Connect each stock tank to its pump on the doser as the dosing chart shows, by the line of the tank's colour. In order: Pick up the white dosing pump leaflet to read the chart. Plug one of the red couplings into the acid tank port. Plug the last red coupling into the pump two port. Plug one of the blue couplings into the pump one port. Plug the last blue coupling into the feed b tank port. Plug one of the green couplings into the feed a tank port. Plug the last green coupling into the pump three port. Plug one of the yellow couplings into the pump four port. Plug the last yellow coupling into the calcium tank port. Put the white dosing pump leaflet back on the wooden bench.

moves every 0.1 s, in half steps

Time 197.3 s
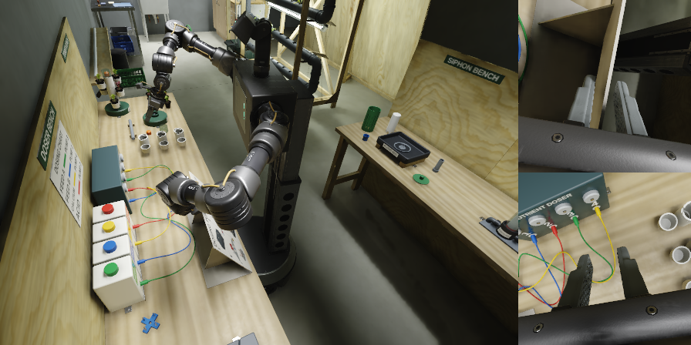C542 R371681546453587488474500597029e403598611 L456708432523577559581451532022e489627362

hold
L502498501500500500496
hold
L500500500500500500496
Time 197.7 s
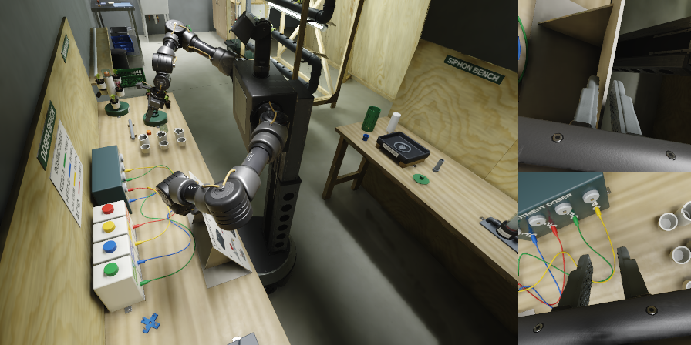C542 R371681546453587488474500597029e403598611 L456708432523577559581451532014e489627362

hold
L500500500500500500497
hold
L500500500500500500497
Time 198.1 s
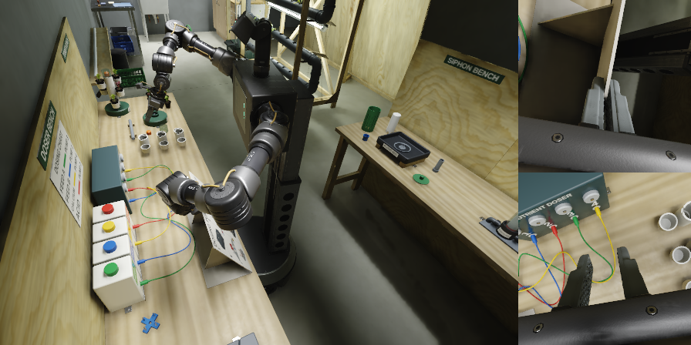C542 R371681546453587488474500597029e403598611 L456708432523577559581451532005e489627362

hold
hold
hold
hold
L501500498500500503506
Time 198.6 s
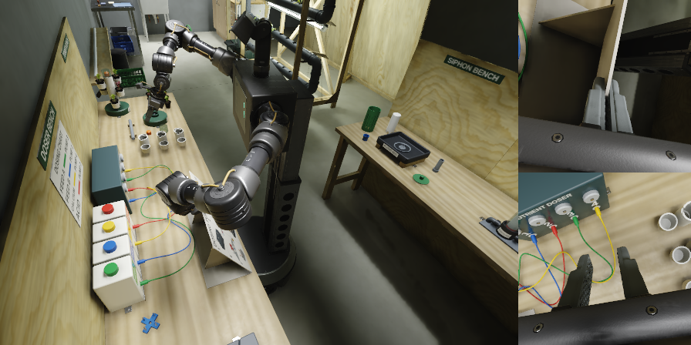C542 R371681546453587488474500597029e403598611 L456708432524577559581450532003e489627362

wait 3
L500500500
hold
hold
L502494501
L502486501
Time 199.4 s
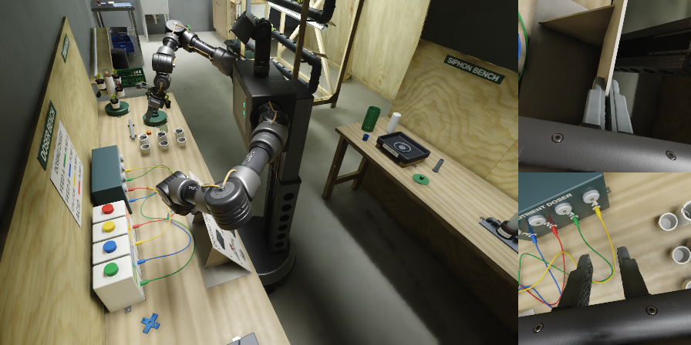C542 R371681546453587488474500597029e403598611 L456708432523577559581451532003e489627362

L498472499
L494462498
L485460496501504498500
L474462491501506498500e478470510
